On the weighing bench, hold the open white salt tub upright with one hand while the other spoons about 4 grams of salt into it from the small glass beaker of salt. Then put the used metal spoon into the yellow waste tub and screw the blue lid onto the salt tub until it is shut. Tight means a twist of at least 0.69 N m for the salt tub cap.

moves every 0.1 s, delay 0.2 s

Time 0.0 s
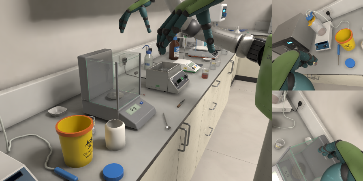C522 R500523493500600500400500499096t515488623i521606624m504606625r487607622l472604602e571527543 L530519378499600500600501501096t515512623i521394624m504394625r487393622l472396602e597513316

hold
R497502497500501500500t500503501i500499500m500499500r500498500l500499501
R493507492499502501500t500510503i500495502m500497501r500496500l500497502
R486514483498504501500t500501500i500497501m500499500
R478520475497507501500t500510502i500492502m500496500r500496500l500497502
R473524469496509502500t500500499i500498500m500499500r500498500l500499501
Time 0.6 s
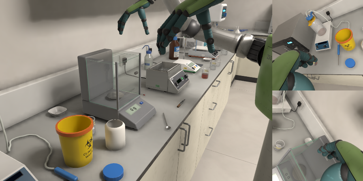C522 R498525490499600499400499501095t515493625i521603625m504605626r488603622l472602603e570528542 L530519378499600500600501501096t515512623i521394624m504394625r487393622l472396602e597513316

R471526467495509503500t500499500m500501500r500498500l500498501
R470528466495509503500t500509501i500497500m500498500r500497500l500498501
R470528465495509502500t500501500i500499500m500498500l500498501
R470528465496509502500t500502499i500497499m500496499r500496500l500498501
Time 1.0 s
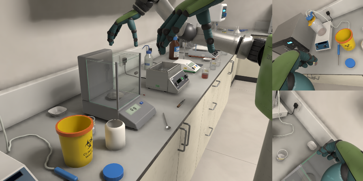C522 R488534478496600494401497512091t515495625i521599626m504603626r488601622l472599605e564531533 L530519378499600500600501501096t515512623i521394624m504394625r487393622l472396602e596512316

R471527466496510503500t500498499m500496500r500497500e488507467
R472527468495510503500t500501499i500498500m500495500r500497500e490507467
R471529469495510503500t500503500i500497500m500498500e491509464
R473532475495511503500t500509501i500494501m500498500
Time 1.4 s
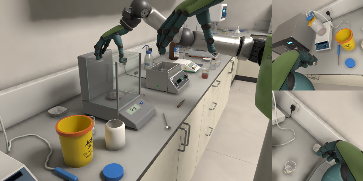C522 R473547461491599487404495528083t515499625i521595625m504599625r488596622l472596606e558536518 L530519378499600500600501501096t515512623i521394624m504394625r487393622l472396602e596512316

R477536484494513504500t500499500i500499500m500497500
R481540495493514504500i500502500
R484543502492515504500
R485545505492516504500
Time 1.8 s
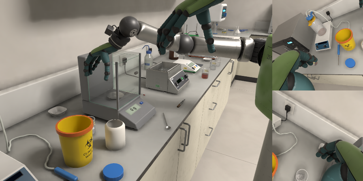C522 R461562451484597480411495545076t515502625i521592626m504595625r488595622l472596606e554541504 L530519378499600500600501501096t515512623i521394624m504394625r487393622l472396602e596512316

R485546505492517504500e500522493
R486543505493516504500
R487541505493515504500
R489535504494513503500
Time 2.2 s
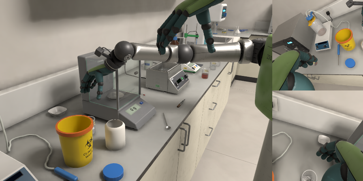C522 R454582453473593474425497566080t515499624i521594625m504594625r488595622l472596607e554552501 L530519378499600500600501501096t515512623i521394624m504394625r487393622l472396602e597512316

R492524503496509502500
R496513501498505502500
hold
hold
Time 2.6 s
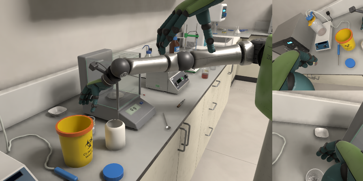C522 R450594454466590472436500577080t515499624i521594625m504594625r488595622l472596607e555559495 L530519378499600500600501501096t515512623i521394624m504394625r487393622l472396602e596512316

hold
hold
R499506502
R499514503
R499524505
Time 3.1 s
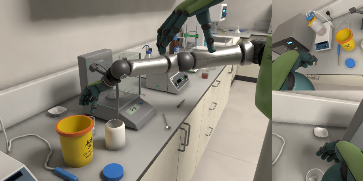C522 R449596454464589472438500578080t515499624i521594625m504594625r488595622l472596607e555559495 L530519378499600500600501501096t515512623i521394624m504394625r487393622l472396602e596513316

R499530506
R499531505
R500527502
R500519501
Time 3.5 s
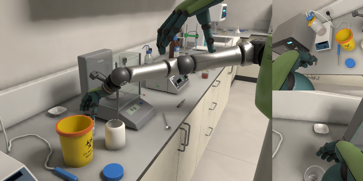C522 R449605457464589472438500578080t515499624i521594625m504594625r488595622l472596607e555564495 L530519378499600500600501501096t515512623i521394624m504394625r487393622l472396602e597513316

R500512500
R500505500
R500501500
hold
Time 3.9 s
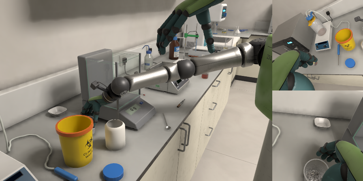C522 R448613457464589472438500578080t515499624i521594625m504594625r488595622l472596607e556568493 L530519378499600500600501501096t515512623i521394624m504394625r487393622l472396602e597513316

Rt500505500i500495500m500495500r500495500l500496502
hold
Ri500495500m500495500r500495500l500496502
R500500500t500504500i500495500m500495500r500495500l501497501
Rt500504500i500495500m500495500r500495500l501496501
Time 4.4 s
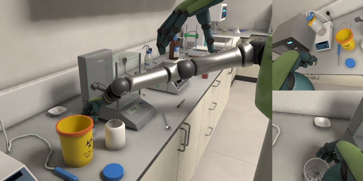C522 R448614457464589472438500578075t515502625i521591625m504591625r488592622l472594607e556568493 L530519378499600500600501501096t515512623i521394624m504394625r487393622l472396602e597513316

Rt500504500i500495500m500495500r500495500l500495500
Rt500504500i500495500m500495500r500495500l500497500
Rt500504500i500495500m500495500r500495500l499501499
Rt500504500i500495500m500495500r500495500l499503498
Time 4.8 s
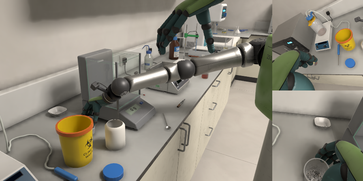C522 R448614457464589472438500578064t515507624i521585625m504585625r488586622l473587610e556568493 L530519378499600500600501501096t515512623i521394624m504394625r487393622l472396602e597513316

Rt500504500i500495500m500495500r500495500
Rt500504500i500495500m500495500r500495500l499503498
Rt500499500i500495500m499500500r500495500l499508498
Rt500506500i500498500m500499500r500495500
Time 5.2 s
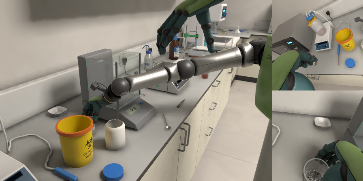C522 R448614457464589472438500578052t515511624i521578625m504579625r488579622l473582611e556568493 L530519378499600500600501501096t515512623i521394624m504394625r487393622l472396602e596513316

Rt501519498i500493499m500496499l499506498
Rt502530494i500488497m500493498l500501500
Rt502529494i499485497m500492498l500499500
Rt502529493i499482496m501488497r500498500l500498501
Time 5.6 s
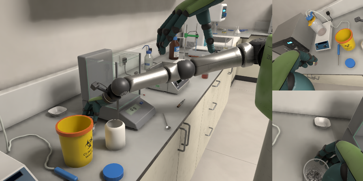C522 R448614457464589472438500578050t515513625i521577626m504578626r488573622l472589609e556568493 L530519378499600500600501501096t515512623i521394624m504394625r487393622l472396602e597513316

Rt502528494i499481496
Rr500498500
Rl500501500
hold
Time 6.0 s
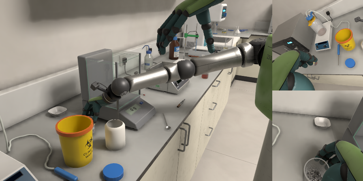C522 R448614457464589472438500578048t515515624i521577625m504578625r488571622l472588610e556568493 L530519378499600500600501501096t515512623i521394624m504394625r487393622l472396602e597513316

R500497500
R500490500e498492504
R500480500
R500469500
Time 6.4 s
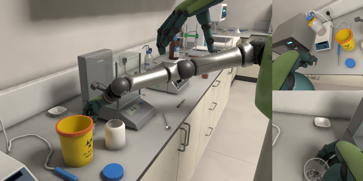C522 R449613457464589472438500578048t515515624i521577625m504578625r488571622l472588610e556568493 L530519378499600500600501501096t515512623i521394624m504394625r487393622l472396602e597513316

R505463496
R512461492500499500500
R521462486
R530465480500498499500
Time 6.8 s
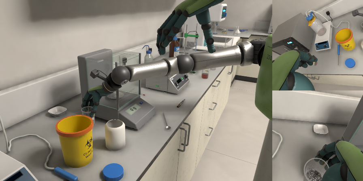C522 R450600456464589472438500578048t515515624i521577625m504578625r488571622l472588610e555562497 L530519378499600500600501501096t515512623i521394624m504394625r487393622l472396602e597513316

R536469478500498499500e500491517
R540473481499497500500e501492518
R544482487500496500500e503499522
R549492495500495499500e506506528
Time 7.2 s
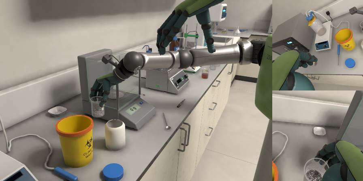C522 R464585448465589471436500577048t515515624i521577625m504578625r488571622l472588610e555558504 L530519378499600500600501501096t515512623i521394624m504394625r487393622l472396602e597513316

R552500501500495499500e508509532
R553504504500494499500e510510532
R553508506500493499500e512512532
R551513510500493499500e514514532
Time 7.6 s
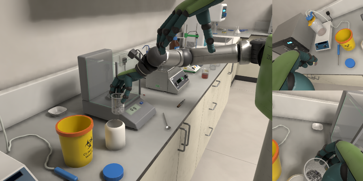C522 R485582446466589469431499572048t515515624i521577625m504578625r488571622l472588610e557560516 L530519378499600500600501501096t515512623i521394624m504394625r487393622l472396602e596513316

R545520514500494499500e517516533
R540530518500493499500e521518535
R535536521500493499500e524519536
R531538521500493499500e526518534
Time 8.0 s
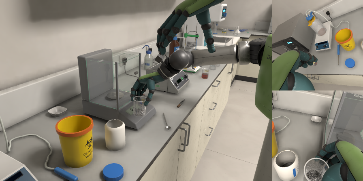C522 R506588451470589466424499565048t515515624i521577625m504578625r488571622l472588610e563566529 L530519378499600500600501501096t515512623i521394624m504394625r487393622l472396602e596513316

R525536516500494499500e524515528
R516534510500495499500e519513519
R508530506500496499500e514511512
R503525503500497499500e509509506
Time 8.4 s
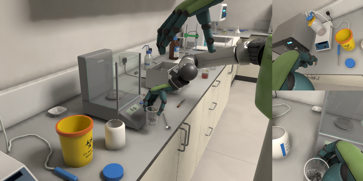C522 R519604459474589463418500557048t515515624i521577625m504578625r488571622l472588610e574573544 L530519378499600500600501501096t515512623i521394624m504394625r487393622l472396602e596513316

R501516500e505507502
R500509500e502504500
Re501501500
hold
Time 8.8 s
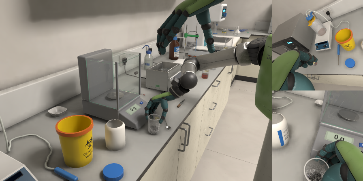C522 R520614460476589462416500554048t515515624i521577625m504578625r488571622l472588610e578577547 L530519378499600500600501501096t515512623i521394624m504394625r487393622l472396602e597513316

hold
R500500500
hold
hold
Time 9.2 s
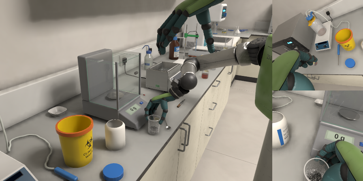C522 R520614460476589462416500554048t515515624i521577625m504578625r488571622l472588610e578578547 L530519378499600500600501501096t515512623i521394624m504394625r487393622l472396602e597513316

R500500500
R500501500t501520496i500487498m500492498
Rt500506500i500496500m500498500
R500501500t500499500i500501500m500501500r500501500
Rt500499500i500502500m500502500r500502500l500502499
Rt500499500i500502500m500502500r500503500
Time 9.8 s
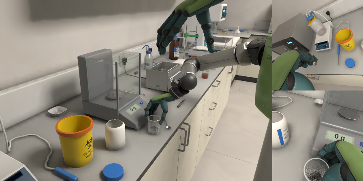C522 R520614460476589462416500554049t515514624i521577625m504578625r488571622l472588610e578578547 L530519378499600500600501501096t515512623i521394624m504394625r487393622l472396602e596513316

Rt500499500i500502500m500503500r500503500l500504499
Rt500494500i500506500m500506500r500508500l499507497
Rt500491500i500510500m500509500r500515500l500509497
Rt500493500r500514500l500508497
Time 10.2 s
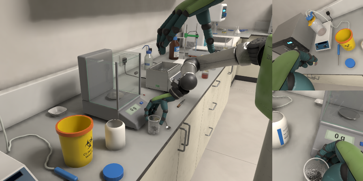C522 R520615460476589462416500554054t515512625i521580625m504581626r488573622l473587610e578578547 L530519378499600500600501501096t515512623i521394624m504394625r487393622l472396602e596513316

Rt500497500l499507497
R500498500l499503499
R500492500l499500500
R500483500r500501500l500499501
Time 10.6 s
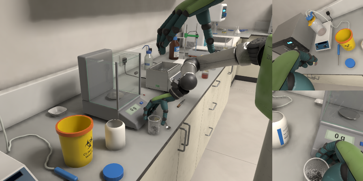C522 R520615460476589462416500554071t515504625i521589625m504589626r488589622l473596606e578578547 L530519378499600500600501501096t515512623i521394624m504394625r487393622l472396602e596513316

R500474500l500497501
R500470500l500496501e494485501
R500473499l500497501
R499481500
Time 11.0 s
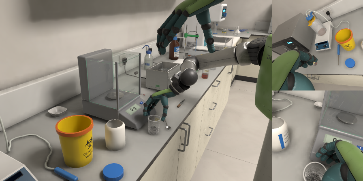C522 R520608460476589462416500554071t515504625i521590625m504589626r488590622l472594607e577576547 L530519378499600500600501501096t515512623i521394624m504394625r487393622l472396602e597513316

R499490500
R500497500
hold
hold
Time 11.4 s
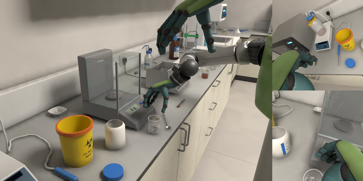C522 R520599460476589462416500554071t515504625i521590625m504589626r488590622l473588609e575571547 L530519378499600500600501501096t515512623i521394624m504394625r487393622l472396602e597513316

hold
Rt500498500i499503500m500493498r500498500
Rt500493500i497508500m500473488r500482495l500494501
Rt500488499i495513499m501461470r501457476l504467496
Rt500487498i495512498m502465460r502457457l507451474
Rm501482467r503473457l505463452
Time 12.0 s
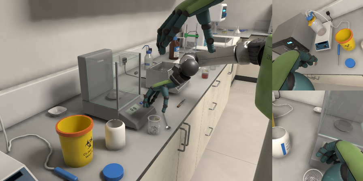C522 R520599460476589462416500554070t515503625i521592626m504584624r488588622l473588609e575571546 L530519378499600500600501501096t515512623i521394624m504394625r487393622l472396602e596513316

Rt500495499r502492470l502486458
Rm501498493l499502479
Rm501500495r500500495l500501495
Rr500500498l501500498
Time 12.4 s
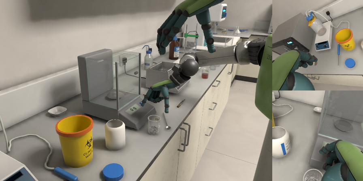C522 R520599460476589462416500554071t515488623i515605624m506544580r490540572l479537567e575571546 L530519378499600500600501501096t515512623i521394624m504394625r487393622l472396602e596513316

Rl500500498
Rl500500498
hold
Rl500500499
hold
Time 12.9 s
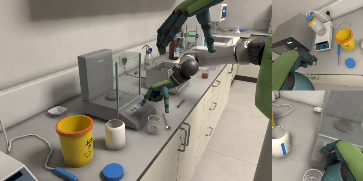C522 R520599460476589462416500554072t515488623i515605624m507544575r490540566l479539560e575571546 L530519378499600500600501501096t515512623i521394624m504394625r487393622l472396602e596513316

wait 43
R501501503501498500500t500509502i500490502 L497506502503500500500
R503501506502497500500t500515501i500485501 L493513504506499501500
R506502510504495500500t500515499i500484496 L487523507510499501500
R508502513506492499500t500511494i500488490 L483532511514498501500
R509502516507491499500t500510488i501489483 L480537512517498501500
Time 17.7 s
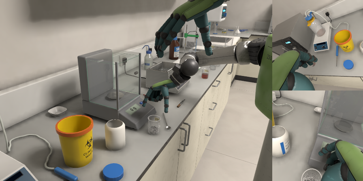C522 R520599461476590463415500553064t515492624i515599625m507544575r490540566l479539560e576571548 L529521379499600503600501501096t515512623i521394624m504394625r487393622l472396602e596515315

R510503517508491499500t501511485i501490488 L479538513518498502500
R510503517508490499500t501511488i501490493 L478540513518498502500
R509503517507490499500t501513493i501490498 L479540513518498502500e502523493
R509503517507491499500i501494500 L479540513518498502500
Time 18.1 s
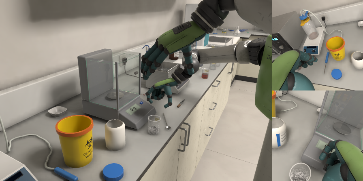C522 R525601468482594470409495541034t516512613i516578609m507544575r490540566l479539560e581568555 L520537385496596528600502505096t515512623i521394624m504394625r487393622l472396602e596525311

R510502517508491499500t500503499i500495500e514489515 L479541513518497502500
R510503517508490499500i500497500e514488515 L478541513518497501500
R510503517508490499500t500499500 L478541513518498501500
R510503517508491499500t500503500 L478541514518498502500
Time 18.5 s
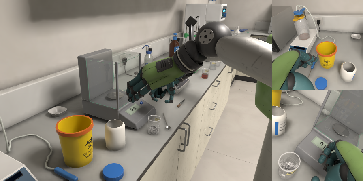C522 R529602476487597479404493526017t517524606i517569608m507544575r490540566l479539560e587565561 L510554392493585552600503509096t515512623i521394624m504394625r487393622l472396602e596536309

R509502517508490499500t501504500 L479542514518497502500
R510503517507490499500t500501500i500499500 L479541514518497502500
R510504517507491499500t501503499i501495498m500500498r500500498l500501499 L478541514518498502500
R508505515507492499500t500501500i500499500m500500499r499500500l500501500 L478541514518498502500
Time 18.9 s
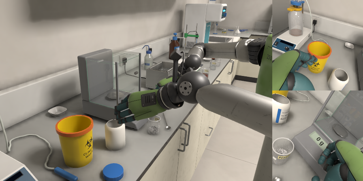C522 R533603484490599489401492511015t517525606i517567608m507544575r490540566l479539560e594561567 L500571399489568573599503512096t515512623i521394624m504394625r487393622l472396602e593547310

R507506513506493499500i500502500 L479540514517497502500e487528515
R504506508503496499500t500500501r500500501 L484531510513498501500e489520513
R501506504 L489520507509499501500e492514510
R499506502 L491516505507499501500e492506509
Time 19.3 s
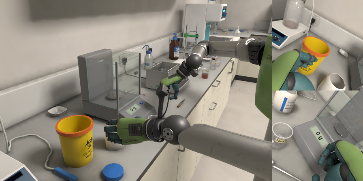C522 R537605490492600498400492499012t517527606i518564607m507544573r490540566l478539559e601559572 L492587405486549586599502515096t515512623i521394624m504394625r487393622l472396602e588560315

R499506502501499500500 L491515506507499501500e494515509
R499508502 L490514505507499501500e502538511
R499512502 L491516504506499500500e506548514
R498515503 L493514502505499500500e506538513
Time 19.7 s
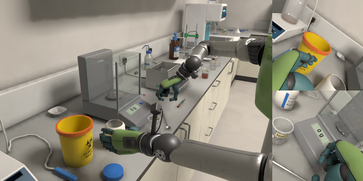C522 R537608492493600500400493495013t517527607i518567607m507544574r490540566l478540560e602559572 L486596409483535592598501517096t515512623i521394624m504394625r487393622l472396602e585566319

R497515503 Le503519507
R498515503 L499502500501500500500e501505502
R498515502
R498513503 L500500500
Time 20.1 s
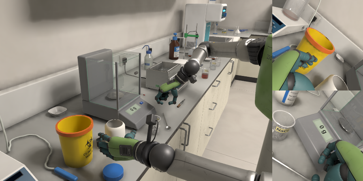C522 R536614494493600500400493495013t517527607i518567607m507544574r490540566l478540560e603561572 L484601411482528594598500518096t515512623i521394624m504394625r487393622l472396602e587581324

R499509502
R499505501
hold
hold
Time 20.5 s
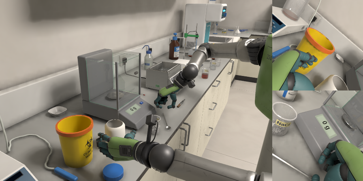C522 R536620495493600500400493495013t517527607i518567607m507544574r490540566l478540560e604563572 L484601411483528594598500518096t515512623i521394624m504394625r487393622l472396602e587581324

hold
R500506500 L499504505
R500512501 L498508511
R500517501500501500500 L497513518
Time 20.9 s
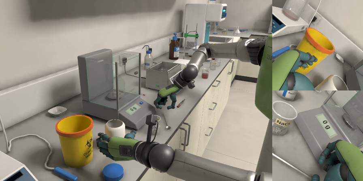C522 R535620495493600500400493495013t517527607i518567607m507544574r490540566l478540560e604563572 L483601411482528594598500518096t515512623i521394624m504394625r487393622l472396602e587581324

R500518500 L496517524
R500515500 L495518525
R500509500 L495515525
L496512522
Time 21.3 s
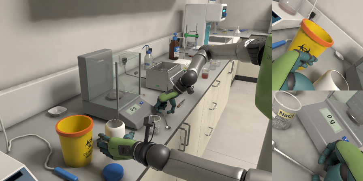C522 R535628495493600500400493496013t517527607i518567607m507544574r490540566l478540560e604566571 L482607420483528595598500518096t515512623i521394624m504394625r487393622l472396602e583583329

L496509520
L496508519
L496507517
L497505513
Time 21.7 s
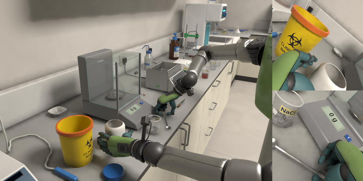C522 R535629495493600500400493496013t517527607i518567607m507544574r490540566l478540560e604567571 L480612429483528595598500518096t515512623i521394624m504394625r487393622l472396602e577581336

L498503508
hold
L500501501
hold
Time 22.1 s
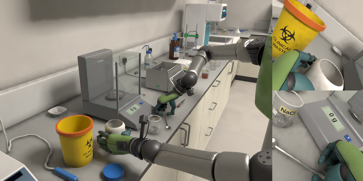C522 R535629495493600500400493496013t517527607i518567607m507544574r490540566l478540560e604567571 L479614434483528594598500518096t515512623i521394624m504394625r487393622l472396602e572578340

Lt500496501i500505501m500505500r500505500l500503502
hold
Lt500496501i500505501m500505500r500505500l500503502
Lt500494500i500506500m500505500r500505500l500504502
Lt500494500m500505500r500505500
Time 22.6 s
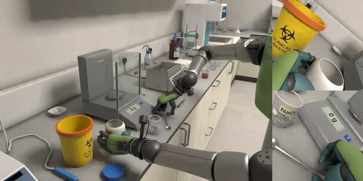C522 R535629495493600500400493496013t517527607i518567607m507544574r490540566l478540560e604567571 L479614434482528594598500518094t515508624i521399625m504398625r488398622l472398604e572578341

Lt500495500i500504500m500505500r500505500l500503501
Lt500495500i500505500m500505500r500505500
Lt500494500i500505500m500505500r500505500
Li500504500m500505500r500505500l500504502
